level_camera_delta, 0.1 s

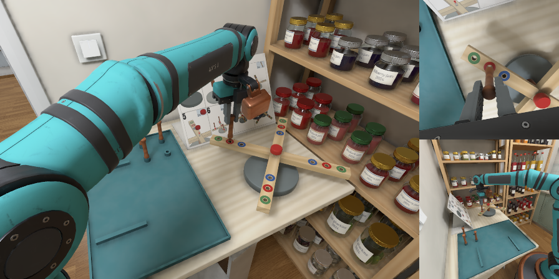R 70 400 600, 0 100 0, 91 0 42, 18. Base. Camera 596, 1 63 78, 100 -1 0

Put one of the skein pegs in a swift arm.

R500506500500500500482 B500500500
